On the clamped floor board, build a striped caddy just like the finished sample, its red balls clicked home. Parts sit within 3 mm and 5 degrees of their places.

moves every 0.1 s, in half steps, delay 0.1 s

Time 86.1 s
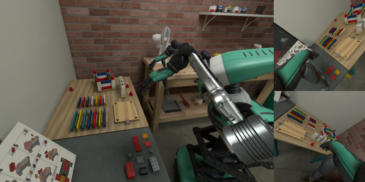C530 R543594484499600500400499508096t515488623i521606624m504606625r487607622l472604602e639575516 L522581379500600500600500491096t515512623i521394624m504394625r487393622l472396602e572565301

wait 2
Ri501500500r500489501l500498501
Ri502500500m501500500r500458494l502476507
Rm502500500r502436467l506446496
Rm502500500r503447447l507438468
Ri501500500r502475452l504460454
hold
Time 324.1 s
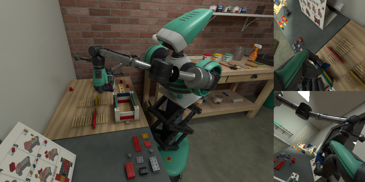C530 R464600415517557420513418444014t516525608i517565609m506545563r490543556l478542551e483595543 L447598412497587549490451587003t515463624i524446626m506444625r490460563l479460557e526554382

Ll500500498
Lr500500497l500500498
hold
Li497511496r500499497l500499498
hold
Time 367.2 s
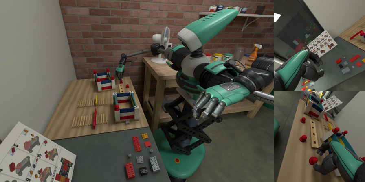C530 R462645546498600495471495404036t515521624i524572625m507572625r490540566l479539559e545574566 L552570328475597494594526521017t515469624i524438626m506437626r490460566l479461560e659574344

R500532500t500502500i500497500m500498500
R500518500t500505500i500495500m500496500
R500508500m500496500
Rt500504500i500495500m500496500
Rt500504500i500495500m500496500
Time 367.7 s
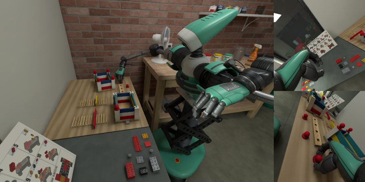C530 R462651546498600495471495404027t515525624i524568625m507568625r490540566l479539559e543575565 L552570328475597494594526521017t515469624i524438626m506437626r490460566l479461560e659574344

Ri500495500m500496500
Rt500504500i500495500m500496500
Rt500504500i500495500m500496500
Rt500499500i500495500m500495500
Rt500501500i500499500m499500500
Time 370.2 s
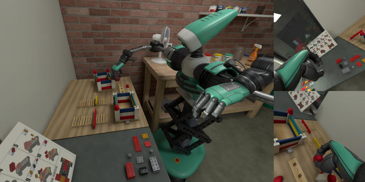C530 R462615483495600496423493436013t515532624i524560625m506562625r490543556l478541551e540565563 L552571328475597494594526521017t515469624i524438626m506437626r490460566l479461560e659574344

R500506380498526502500e429468425
R498522394498518502500e437478423
R499530422498510500500e453490437
R501528450e471502461
R500516478
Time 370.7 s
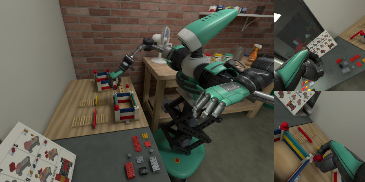C530 R462618453493600497412492453013t515532624i524560625m506562625r490543556l478541551e522558543 L552571328475597494594526521017t515469624i524438626m506437626r490460566l479461560e659574344

hold
R500500500
hold
hold
hold
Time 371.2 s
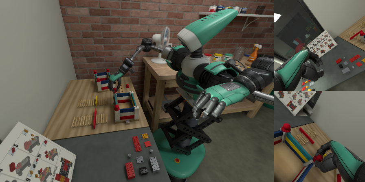C530 R462620450493600496412492453013t515532624i524560625m506562625r490543556l478541551e521559541 L552570328475597494594526521017t515469624i524438626m506437626r490460566l479461560e659574344

hold
hold
hold
R498498502
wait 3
R502502500502500500500
R506506500504502500500
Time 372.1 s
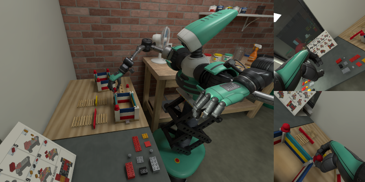C530 R461620450493600496412492453013t515532624i524560625m506562625r490543556l478541551e521559541 L552570328475597494594526521017t515469624i524438626m506437626r490460566l479461560e659574344

R504508500504502500500
R498508500
R496510500
R498510500
R502508500
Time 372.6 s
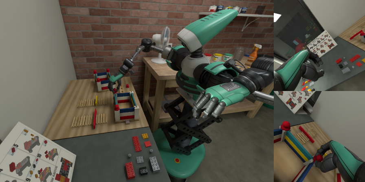C530 R461622450493600498411493454013t515532624i524560625m506562625r490543556l478541551e520559540 L552570328475597494594526521017t515469624i524438626m506437626r490460566l479461560e659574344

R502508500
R500508500
hold
hold
R502500502
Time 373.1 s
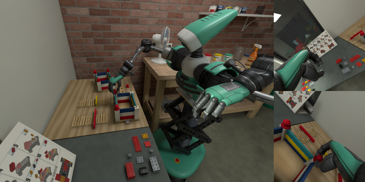C530 R461624450493600498411493454013t515532624i524560625m506562625r490543556l478541551e520560540 L552570328475597494594526521017t515469624i524438626m506437626r490460566l479461560e659574344

R502506502
R500512500
R500516500
R500520502
hold
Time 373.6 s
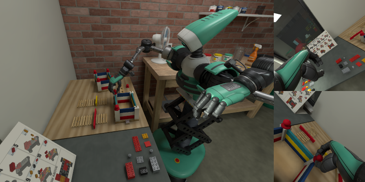C530 R461625450492600498412492454013t515532624i524559625m506562625r490543556l478541551e520561540 L553570328475597494594526521017t515469624i524438626m506437626r490460566l479461560e659574344

hold
R500508502
R500500502
R498498502
hold
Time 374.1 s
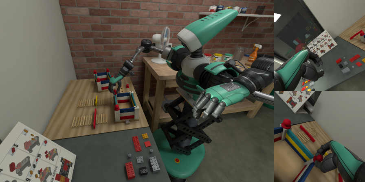C530 R462624450493600498411493454013t515532623i524560625m506562625r490543556l478541551e520561540 L552571328475597494594526521017t515469624i524438626m506437626r490460566l479461560e659574344

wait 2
Rt501513497i498491497m500493498
Rt500504499i499497499m500498499
Rt500499500i500501500m500501500
Rt500499500i500502500m500502500
Rt500498500i500503500m500502500
